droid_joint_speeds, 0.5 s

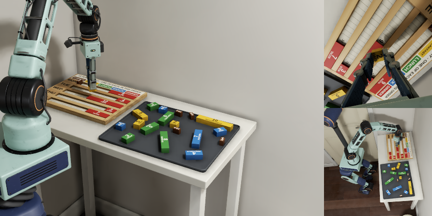R joints -32 36 -1 91 1 53 55, 486 278 85, -1 0 -100, 43 90 -1, 25. Torso joints 303. Base. Camera -548 -1069 845, 65 60 -46, 69 -73 1

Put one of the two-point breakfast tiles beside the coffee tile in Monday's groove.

[-0.34, 0.50, -0.28, -0.86, 0.24, 0.39, 1.39, 0.90, 0.000, 0.000, 0.000, 0.000]
